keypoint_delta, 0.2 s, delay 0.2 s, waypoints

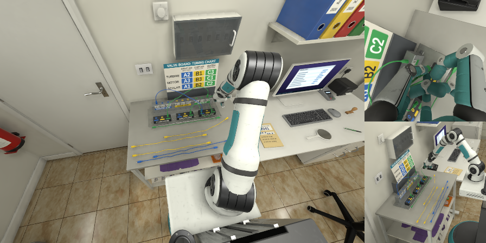R 279 709 740, 14 80 58, -32 59 -74, 14, tips 0 -3 144, 26 -8 108, 16 21 108, -6 14 146, 20 7 93. Base. Camera 1732, 0 81 59, 100 0 0

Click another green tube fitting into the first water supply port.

R482498504484498504479492514t500517487i500500500m500500500r507481489l500500501 B500500500
